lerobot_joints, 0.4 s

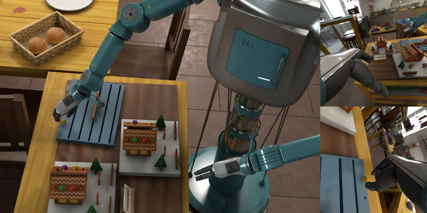R joints 46 51 -81 46 31 -30 59, 468 -596 71, -13 -28 -95, 90 -43 0, 17, tips 15 25 125, 15 69 125, 6 44 75. L joints 62 31 -77 78 94 -41 3, 499 45 242, -30 -40 -87, -79 61 -1, 96, tips 15 12 123, 21 -106 124, 4 -106 125. Torso joints 441. Base. Camera 1497 279 1624, -61 -28 -74, -49 87 8
{"right_j1.pos": 45.9, "right_j2.pos": 50.9, "right_j3.pos": -81.0, "right_j4.pos": 46.2, "right_j5.pos": 30.7, "right_j6.pos": -30.3, "right_j7.pos": 59.4, "right_grip.pos": 17, "right_thumb_x.pos": 15.3, "right_thumb_y.pos": 24.6, "right_thumb_z.pos": 124.6, "right_index_x.pos": 15.2, "right_index_y.pos": 68.6, "right_index_z.pos": 125.5, "right_middle_x.pos": 6.4, "right_middle_y.pos": 43.8, "right_middle_z.pos": 74.5, "left_j1.pos": 61.5, "left_j2.pos": 31.3, "left_j3.pos": -76.6, "left_j4.pos": 77.8, "left_j5.pos": 93.7, "left_j6.pos": -41.3, "left_j7.pos": 2.7, "left_grip.pos": 100, "left_thumb_x.pos": 15.1, "left_thumb_y.pos": 12.0, "left_thumb_z.pos": 123.1, "left_index_x.pos": 21.2, "left_index_y.pos": -105.6, "left_index_z.pos": 124.2, "left_middle_x.pos": 4.1, "left_middle_y.pos": -106.2, "left_middle_z.pos": 125.3, "t1.pos": 441.5, "forward.pos": 0.0, "left.pos": 0.0, "turn_left.pos": 0.0}

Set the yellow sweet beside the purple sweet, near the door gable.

{"right_j1.pos": 45.5, "right_j2.pos": 47.6, "right_j3.pos": -81.2, "right_j4.pos": 39.3, "right_j5.pos": 33.6, "right_j6.pos": -26.8, "right_j7.pos": 56.3, "right_grip.pos": 18, "right_thumb_x.pos": 15.1, "right_thumb_y.pos": 24.8, "right_thumb_z.pos": 124.6, "right_index_x.pos": 15.2, "right_index_y.pos": 68.0, "right_index_z.pos": 125.1, "right_middle_x.pos": 6.3, "right_middle_y.pos": 43.9, "right_middle_z.pos": 74.7, "left_j1.pos": 61.5, "left_j2.pos": 31.3, "left_j3.pos": -76.6, "left_j4.pos": 77.8, "left_j5.pos": 93.7, "left_j6.pos": -41.3, "left_j7.pos": 2.7, "left_grip.pos": 100, "left_thumb_x.pos": 15.1, "left_thumb_y.pos": 12.0, "left_thumb_z.pos": 123.1, "left_index_x.pos": 21.2, "left_index_y.pos": -105.6, "left_index_z.pos": 124.2, "left_middle_x.pos": 4.1, "left_middle_y.pos": -106.2, "left_middle_z.pos": 125.3, "t1.pos": 441.4, "forward.pos": -0.1, "left.pos": 0.0, "turn_left.pos": 0.0}
